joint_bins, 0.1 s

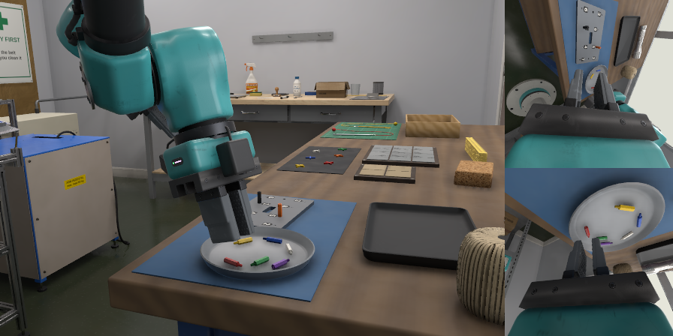R joints -27 49 104 -42 56 153, 600 -39 49, -1 -32 -95, 100 -5 1, 14. L joints -6 37 89 25 34 -5, 707 153 149, 35 -56 -75, 7 -78 62, 22. Camera 249 -349 224, 77 60 -22, 62 -79 -2

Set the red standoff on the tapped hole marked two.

128 129 128 127 127 128 37 128 128 128 129 128 129 59
